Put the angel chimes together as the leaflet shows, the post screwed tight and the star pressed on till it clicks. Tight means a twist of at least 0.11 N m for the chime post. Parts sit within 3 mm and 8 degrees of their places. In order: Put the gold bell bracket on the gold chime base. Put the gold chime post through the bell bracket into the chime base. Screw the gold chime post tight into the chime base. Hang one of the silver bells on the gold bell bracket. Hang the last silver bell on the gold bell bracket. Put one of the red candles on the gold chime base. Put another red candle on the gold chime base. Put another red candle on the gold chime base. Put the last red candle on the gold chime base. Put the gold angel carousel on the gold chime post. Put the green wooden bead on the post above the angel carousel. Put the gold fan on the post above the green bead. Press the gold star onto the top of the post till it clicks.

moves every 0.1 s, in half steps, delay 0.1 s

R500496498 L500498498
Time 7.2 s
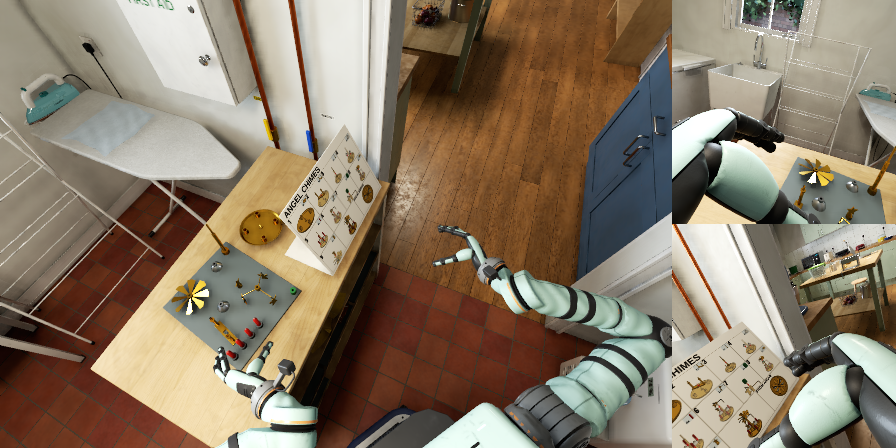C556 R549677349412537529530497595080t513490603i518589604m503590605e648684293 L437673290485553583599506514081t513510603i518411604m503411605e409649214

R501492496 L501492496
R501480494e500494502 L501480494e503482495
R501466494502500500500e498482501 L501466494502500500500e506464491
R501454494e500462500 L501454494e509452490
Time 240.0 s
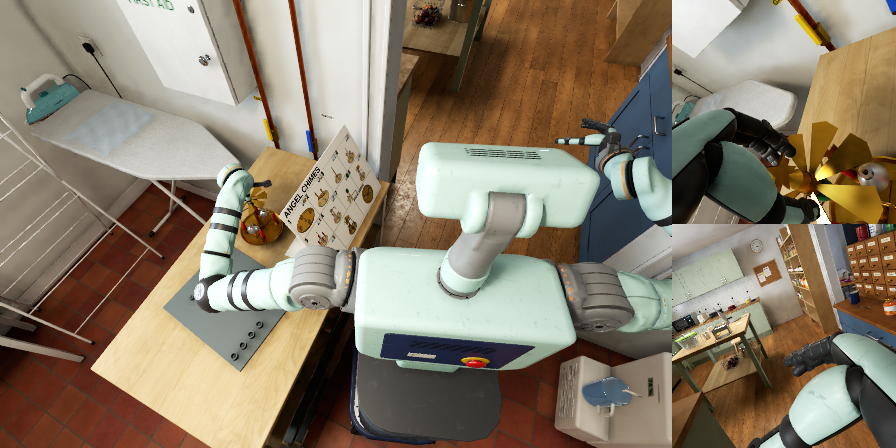C556 R630641403449537578583497556080t513490603i518589604m503590605e673647297 L412700414497600500543502410040t513487605i520434606m505435606e413679323

L497418489507500506500
L485432461514502510500
L472456431521502515500e509528422
L464470413524500518500e524546405
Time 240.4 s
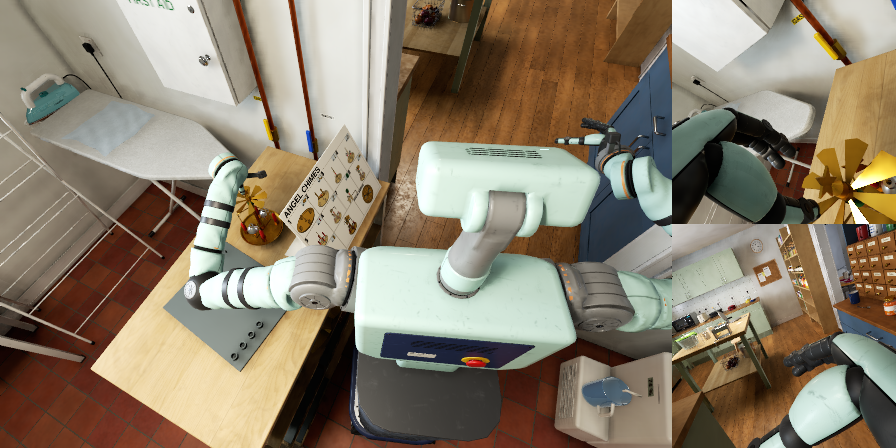C556 R631641403449537578583497556080t513490603i518589604m503590605e673647297 L410685411493600507542509410040t513487605i520434606m505435606e410673320

L459476407521498515500e530542402
L455478408510500509500e526524412
L456478413502500500500
L461484424499500496500
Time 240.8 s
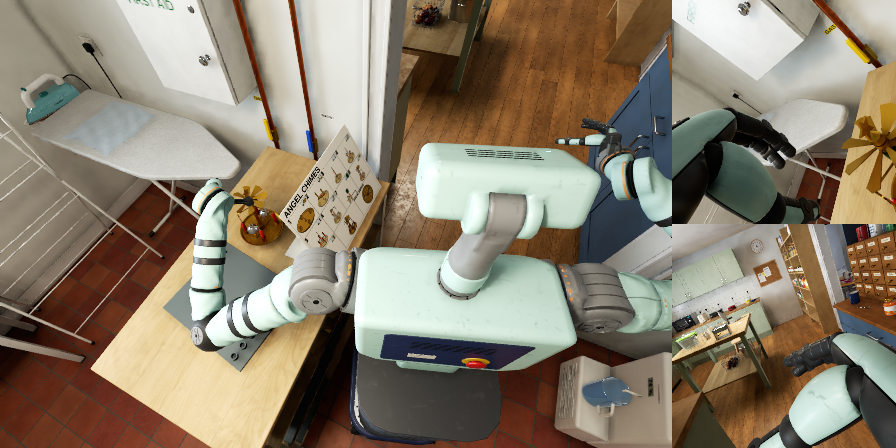C556 R630641402449537578583497556080t513490603i518589604m503590605e673647297 L401679392483596521540526412040t513487605i520434606m505435606e415681300

L466494438499500494500
L479508462
L492516484500500500500
L497512495
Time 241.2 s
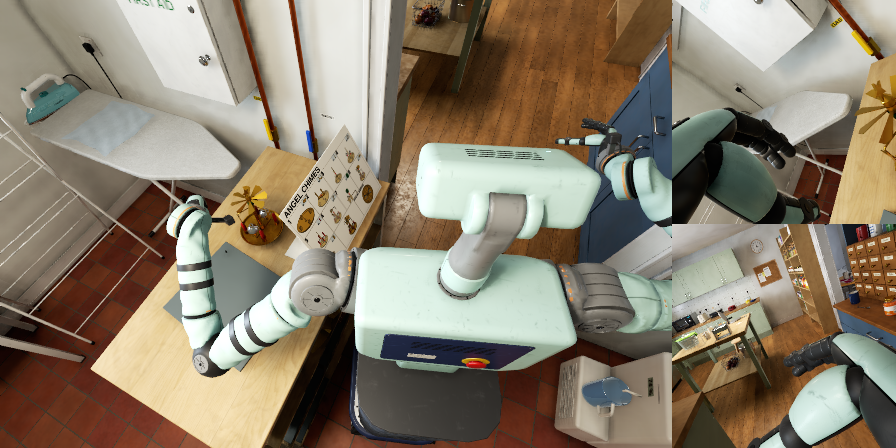C556 R631641403449537578583497556080t513490603i518589604m503590605e673647297 L395678379486597522541525412040t513487605i520434606m505435606e419682289

hold
hold
hold
hold
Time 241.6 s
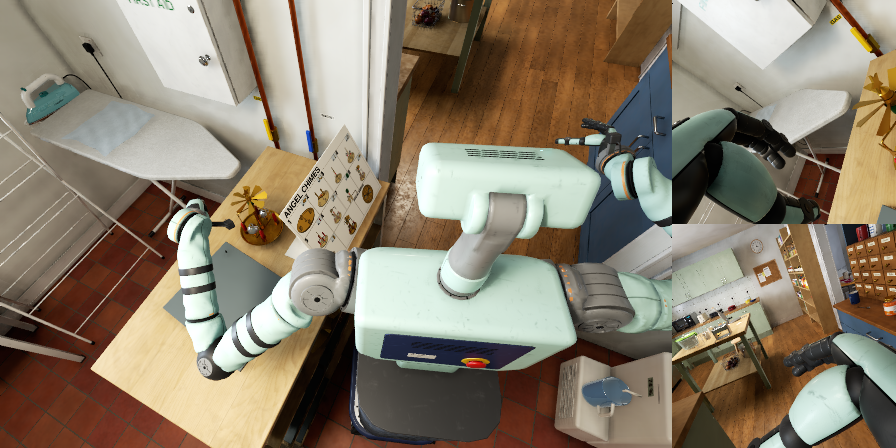C556 R630641403449537578583497556080t513490603i518589604m503590605e673647297 L394680379486597522541526412040t513487605i520434606m505435606e420683288

hold
hold
hold
hold
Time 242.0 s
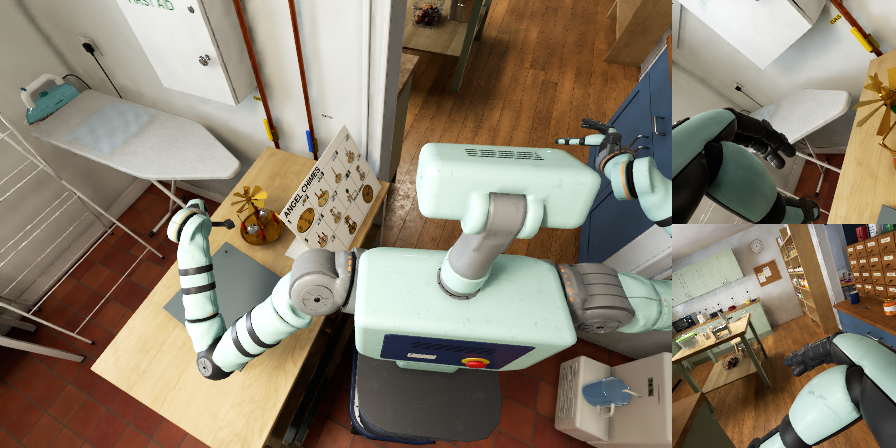C556 R630641403449537578583497556080t513490603i518589604m503590605e673647297 L394680378486597522541526412040t513487605i520434606m505435606e420683288

hold
hold
hold
hold
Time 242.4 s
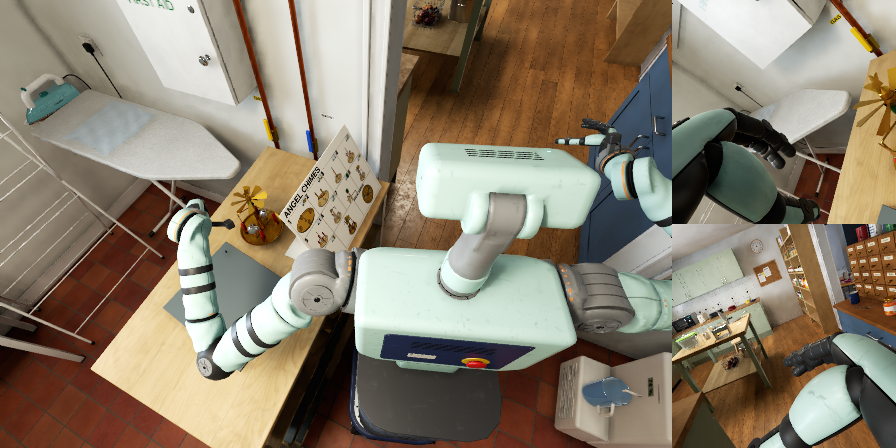C556 R630641403449537578583497556080t513490603i518589604m503590605e673647297 L394680378486597522541526412040t513487605i520434606m505435606e420683288

done
